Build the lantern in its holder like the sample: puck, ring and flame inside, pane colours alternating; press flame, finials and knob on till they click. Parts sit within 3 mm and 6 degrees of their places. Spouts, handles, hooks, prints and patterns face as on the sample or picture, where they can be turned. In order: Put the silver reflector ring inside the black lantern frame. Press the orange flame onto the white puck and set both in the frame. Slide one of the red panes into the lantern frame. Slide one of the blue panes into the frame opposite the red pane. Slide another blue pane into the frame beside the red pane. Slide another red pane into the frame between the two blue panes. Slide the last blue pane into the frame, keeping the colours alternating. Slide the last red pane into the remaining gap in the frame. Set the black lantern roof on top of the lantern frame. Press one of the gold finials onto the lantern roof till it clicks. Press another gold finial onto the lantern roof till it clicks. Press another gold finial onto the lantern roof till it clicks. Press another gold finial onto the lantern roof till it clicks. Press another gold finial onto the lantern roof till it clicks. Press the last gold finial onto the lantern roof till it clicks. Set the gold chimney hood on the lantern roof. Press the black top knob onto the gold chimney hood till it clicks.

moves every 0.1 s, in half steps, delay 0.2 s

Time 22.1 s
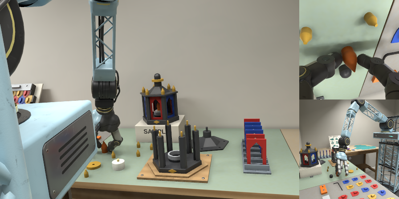C511 R444599521484591539408472526023t500477676i530625657m500523678r470625657e472438433

R500494500t500515494i500493506m500477491r500493506
R501484498i500492506r500492506
R506466489500496500500t500515494i500492506m500478491r500492506
R511450476500486500500i500492506r500492506
R522448459500476500500i500492505r500492505
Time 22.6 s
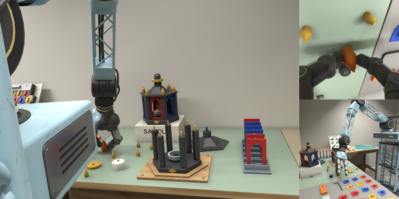C511 R444597521484591539408472526020t500478675i530616664m500521677r470616664e472437433

R528466440500466500500i500492505r500492505
R533482429500462500500i500492505r500492505
R534488425499458502500i500492505r500492505
R531488426499458502500e618512441
R533488427499458502500
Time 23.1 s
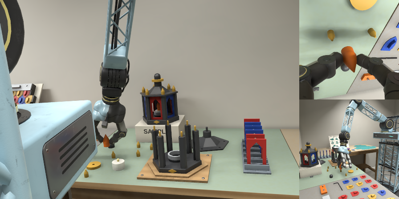C511 R449587508475591534404473502020t500478675i530604672m500521677r470604672e490431422

R531488426497458501500
R534488425497458501500
R532490431499460502500
R527494438499466502500
R519502454498474499500
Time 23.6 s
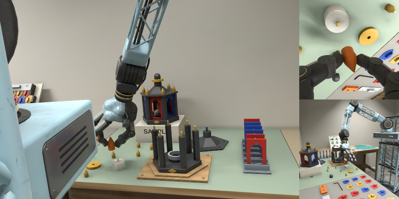C511 R457584489465591523409473468020t500478675i530600675m500521677r470600675e515434407

R510512472498484499500
R502518488
hold
hold
hold
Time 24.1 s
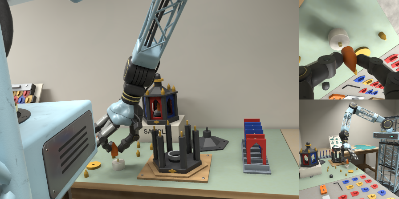C511 R460586480461591516416472454020t500478675i530600675m500521677r470599675e526438400

hold
hold
R504506501502498501500
R508512503
R511518504504500500500
R509520503
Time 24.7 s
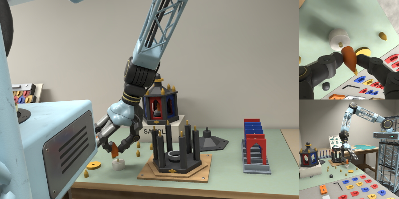C511 R461586480461591516416472453020t500478675i530600675m500521677r470599675e527439400

R504518501
R502514501
R500508500
hold
hold
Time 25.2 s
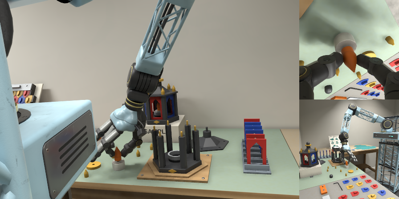C511 R462590481461590518416473453020t500478675i530600675m500521677r470599675e528442401

hold
Rt500518493m500473488r500500499
R500502500t500528487i500501499m500459478r500501499
Rt500531485i500500499m500455475r500499500
R500504500i500499500m500455474r500496501
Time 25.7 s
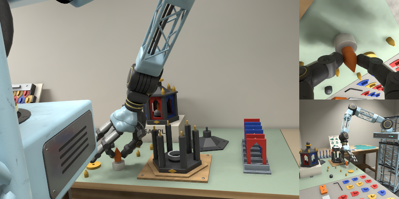C511 R462591481461590518416474453019t500478675i530600675m500521677r470599675e528442401

Ri500496501
R500504500i500495502r500497501
R499510502
R497520501
R495528502
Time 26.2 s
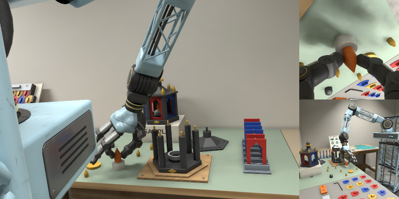C511 R462592481461590518416474453018t500479675i530596676m500521677r470595676e528443401

R495534502
R493534502
R494530500
R494522498
R496514499
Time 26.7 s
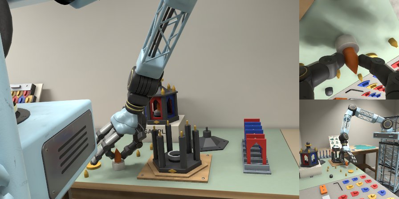C511 R462593482461590519416474453018t500481673i530595676m500523676r470595676e528444402

R499502497
R499490497
R499484497
R501482498
R501488498
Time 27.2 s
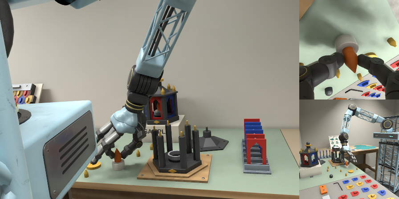C511 R462591481461590518416473453018t500480674i530595676m500522676r470595676e528443401

hold
hold
hold
R500488500t500525488m500460480
R503476503t500522490m500465484
R511452506500504500500t500520492m500468487
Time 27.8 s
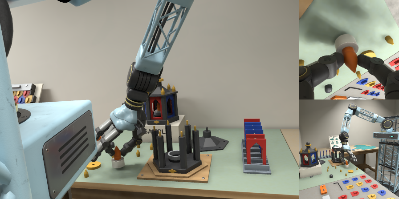C511 R462589481461590518416474453018t500480675i530595676m500522676r470595676e528441400

R522436510500510500500t500518493m500471488
R542422518500522500500t500517493m500472489
R559420526500530500500t500516494m500474490
R571422533500536500500m500475490
R574424531500538500500t500515494m500476491
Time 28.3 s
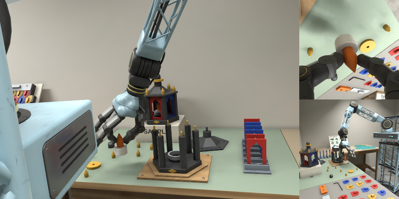C511 R467577483463591521412474459019t500479675i530595676m500522677r470595676e528433394

R574430525500540500500
R572438514501540498500m500477491
R571450498501538498500
R568460484500538500500
R566470471500540500500
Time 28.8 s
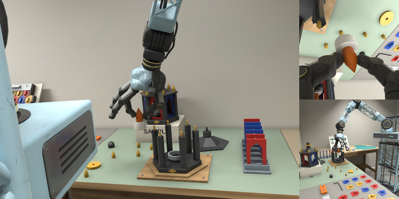C511 R485559490472591532404474491020t500479675i530595676m500522677r470595676e523418385

R564478460500540500500
R559486449501538498500
R559492443499536497500
R554496447498534499500
R544502456498528499500
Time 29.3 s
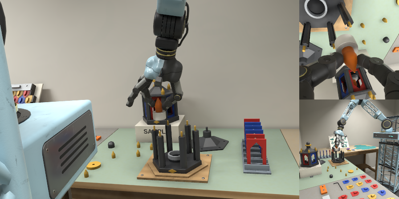C511 R502552483485591539406474524020t500479675i530595676m500522677r470595676e516405376

R527512474500518500500
R511520487
R503516497498502499500
hold
hold
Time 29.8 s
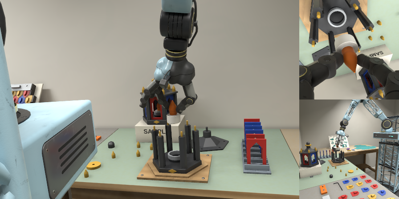C511 R512553473493591541413474542020t500479675i530595676m500522677r470595676e512400373

hold
hold
hold
R497508501500502500500
R497518501
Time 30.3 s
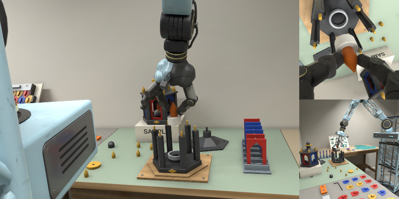C511 R512554473494591541413475543020t500479675i530595676m500522677r470595676e511400374

R497536501500502500500
R500548500500502500500
R500556500
R500560500
R500560500
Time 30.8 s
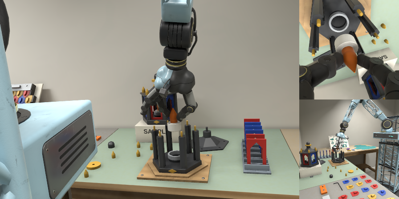C511 R512560473494591541414475544020t500479675i530595676m500522677r470595676e512403378

R498556499
R500542500
R498528499
hold
hold
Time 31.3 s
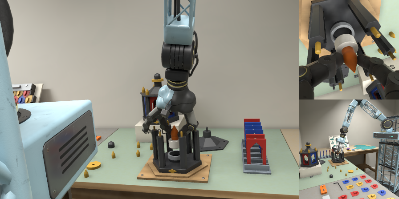C511 R511575474494591540414475544020t500479675i530595676m500522677r470595676e515411387

hold
R500500500
Rm500478492
R500504500
R500510500
R500516500499500502500
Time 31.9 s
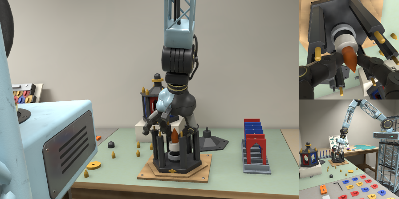C511 R512576474494591541414475544020t500479675i530595676m500522677r470595676e515412388

R499520502
R502518501
R500518500
R500518500
R500518500
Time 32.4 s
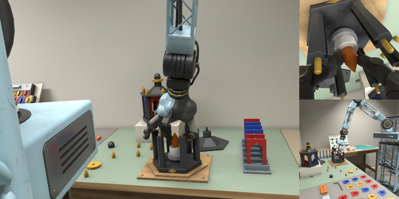C511 R512580474494591540414474544020t500479675i530595676m500522677r470595676e516415390

R501516498
R499514497
R499512497
R500506500
hold
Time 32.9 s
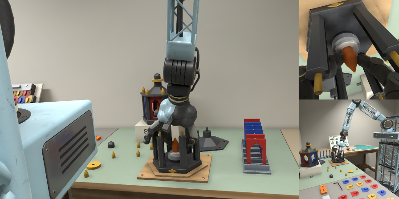C511 R512585473494591540414474544020t500479675i530595676m500522677r470595676e517418392

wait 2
Rt500508497m500488496
Rt500501500m500499500
Rt500499500m500501500
hold
Rt500499500
Rt500499500m500501500
Rt500497500m500503500
Rt500497500
Ri500502499r500502499
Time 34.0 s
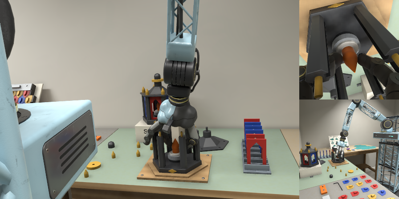C511 R512585473494591540414474544025t500477675i530595676m500525678r470595676e517419393

Rt500497500i500515492m500499500r500514493
Rt500497500i500520489m500499500r500517491
Ri500520488r500520488
R500494500i500515489r500517488
R500484500i500510492m500501500r500512491
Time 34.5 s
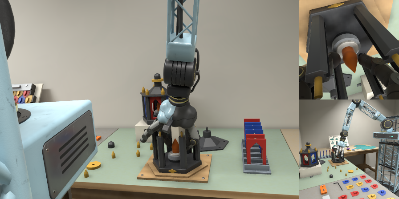C511 R512585474494591540414474544030t500473676i530611668m500526678r470609669e517419393

R500466500i500507494r500507494
R500448500
R500434500
R500430500r500503497
R500430500
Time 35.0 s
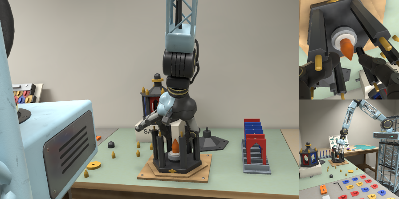C511 R512577474494591540414475544032t500472676i530624658m500527678r470622660e516414389

R498430499r500505496
R506432502498502499500t500503500m500497500r500503497
R514438507497508501500t500504500m500494500
R532458516495516502500t500504500m500491500r500501499
R552486526493526502500t500504500m500496500
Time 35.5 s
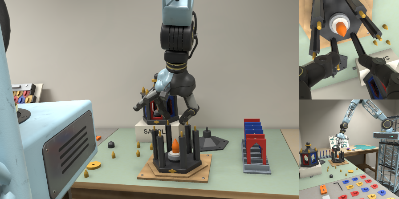C511 R512560474495592540414475546029t500473676i530624657m500525678r470624658e512404379

R567506533491534501500t500504500m500495500e472510547
R570514536490536503500t500504500e474516554
R570512534490536503500t500499500m500499500e478522554
R571512533492536504500t500504499i500498501m500494498r500498502
R570512534492538504500t500501500i500501500m500499500r500499500
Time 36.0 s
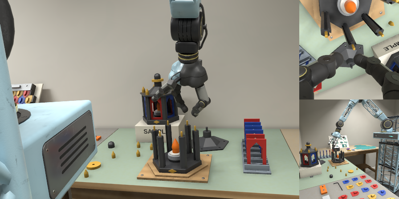C511 R527558481501594534429477567016t500478675i530624657m500518678r470625657e507403384

R570512534492538504500m500498500
R570512534492536504500t500506498i500497503m500491497r500496503
R570512534492536505500t500500501i500501500m500502501r500502499
R571512533492536505500t500500501r500502499
R571512533493536506500t500499501m500506502
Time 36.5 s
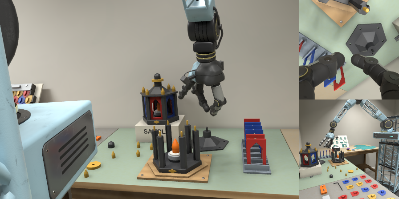C511 R545561489507596525456480587006t500482675i530623658m500511676r470622659e506411396

R570512534495536507500
R572512535495536507500
R573514533495536507500
R570514534495536507500
R571512533497536508500
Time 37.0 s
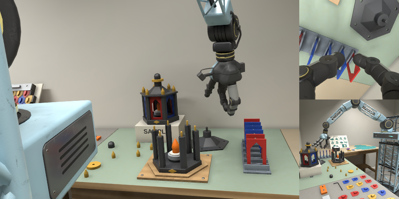C511 R563564498507598517487484598013t500481676i530625657m500517678r470625657e509425406

R571512533497538508500
R568512529499534508500
R558514528500530506500
R544516518500522504500
R524520511499512502500
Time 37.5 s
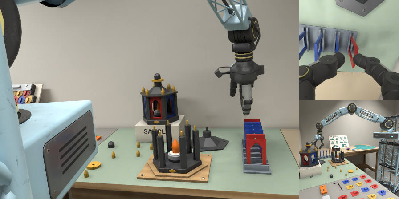C511 R581568506504599512519488597013t500481676i530625657m500517678r470625657e515445414

R509518503500504500500
R501510503
hold
hold
hold
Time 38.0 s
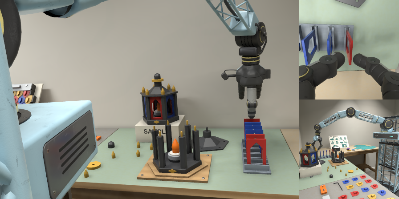C511 R585571508503599511527488595013t500481676i530625657m500517678r470625657e518455417

R500506504
R499514508
R498526510503500499500
R499530508t500501500m500498500
R499528502t500505500m500495500
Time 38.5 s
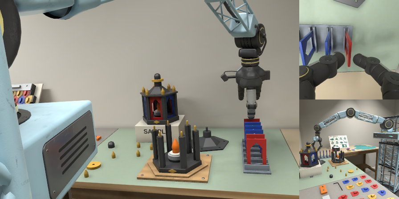C511 R585573509503599511527488596013t500481676i530625657m500517678r470625657e518457417

R499520502m500495500
Rt500505500m500495500
R500502500t500505500m500495500
Rt500505500m500495500
Rt500502499i500499501m500495498
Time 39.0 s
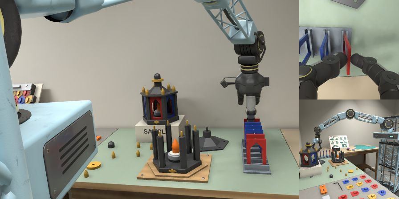C511 R585578510504599512527487595003t500485676i530625657m500512678r470625657e518460418

Rt500505497i500495504m500489494r500497503
Rt500509495i500493506m500483491r500493506
Rt500511495i500493506m500483492r500492507
R500492500i500492506r500492506
R500482500i500492506r500492506
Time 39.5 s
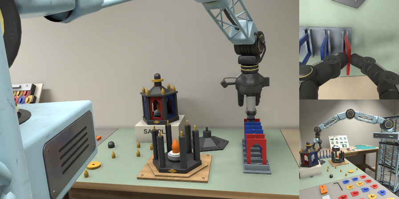C511 R585578510504599513527487595000t500487675i530620661m500510678r470620661e518460418

R498468499i500492506r500492506
R496452499500502500500i500492505r500492505
R478446501500510500500i500492505r500493504
R446450501499522502500
R416456503499530502500i500494503r500494503
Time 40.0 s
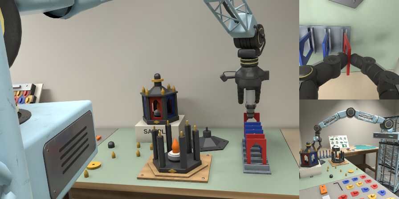C511 R585571510504599513528487595000t500487675i530607670m500510678r470608670e518456417

R401456504500536500500i500495503r500493504
R400458499498538499500
R401458496498538499500i500496502r500495502
R405460491497538501500i500498501
R411458480499538502500
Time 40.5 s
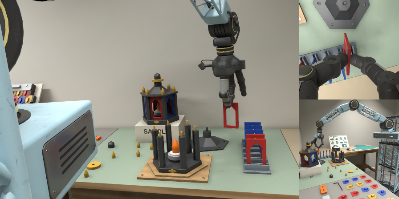C511 R563560510507599511554487583000t500487675i530600674m500510678r470599675e503437419

R418458468499538502500i500499500r500498501
R425458455500540500500
R429460444498538499500
R435460433497538501500i500497501
R440460425497538501500
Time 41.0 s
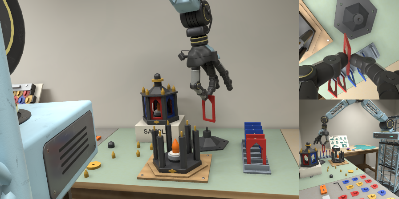C511 R543550502511599508579486560000t500487675i530597675m500510678r470595676e483419417

R444458422497538501500
R446464427497536501500
R453474438497530501500
R467494456497522501500
R487512478
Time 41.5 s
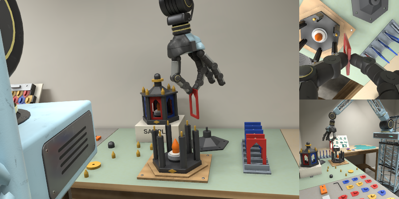C511 R528540484513599504594487531000t500487675i530595676m500510678r470595676e466402408

R498518495
hold
hold
hold
hold
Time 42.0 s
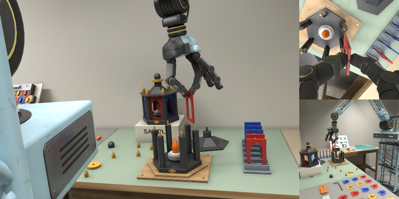C511 R525542480512599502596487524000t500487675i530595676m500510678r470595676e462400406

R502508501
R502514501
R500518500
R500520500
R501520498
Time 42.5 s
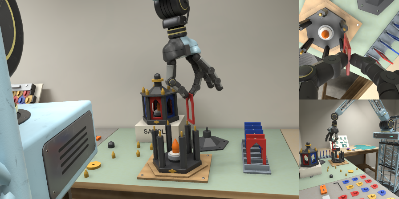C511 R525543480513599502596487525000t500487675i530595676m500510678r470595676e463400407

R501520498
R500518500
R500514500
R500508500
hold
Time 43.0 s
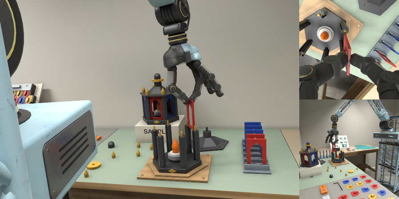C511 R525548480512599502596487525000t500487675i530595676m500510678r470595676e464403409

hold
hold
R500512500
R500526500
R500548500
R500564500
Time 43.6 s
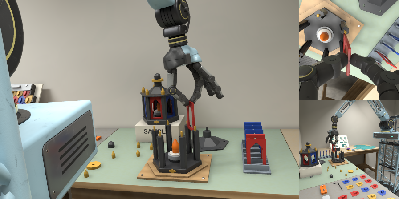C511 R525550479512599502596487525000t500487675i530595676m500510678r470595676e464403410

R500574500
R500574500
R500562500
R500546500
R500532500
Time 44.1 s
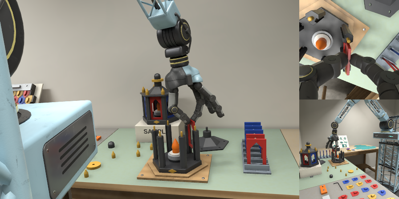C511 R525567480512599502596488525000t500487675i530595676m500510678r470595676e467412417

R500520500
R501512498
R501504498502502501500
hold
hold
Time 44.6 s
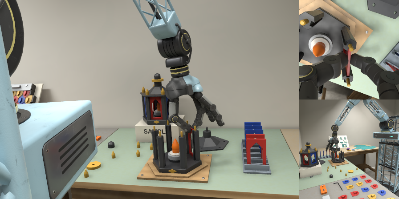C511 R525573480513599502596487525000t500487675i530595676m500510678r470595676e469416420

hold
Rt500505498m500492497
Rt500499500m500499500
Rm500501500
Rt500499500
Rt500499500
Rt500499500m500501500
Rt500496500m500504500
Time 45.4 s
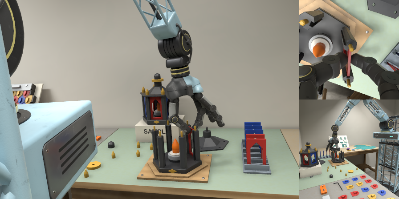C511 R525573479512599503596487524003t500486675i530595676m500512678r470595676e469416420

Rt500495500
Rt500497500i500505497m500504500r500505497
Ri500516491r500517491
Ri500520488r500520489
Ri500519488r500519488
R500494500i500515490r500511491
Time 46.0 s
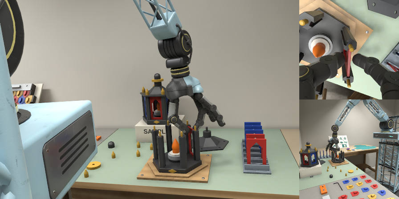C511 R525573479512599503596487524012t500481675i530600673m500516678r470601673e469416420

R500484500r500507494
R498464499i500505495r500505496
R498444499i500502498r500505496
R511438504500492500500i500502498r500505496
R536448511498482499500r500503497
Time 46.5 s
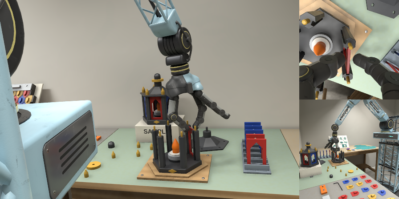C511 R525570479512599503596487524012t500481675i530622659m500517678r470619662e468414419

R560472518498472499500
R570494524500464500500r500503497
R575508523500462500500r500504496
R576512526500462500500
R576514526500460500500r500505496
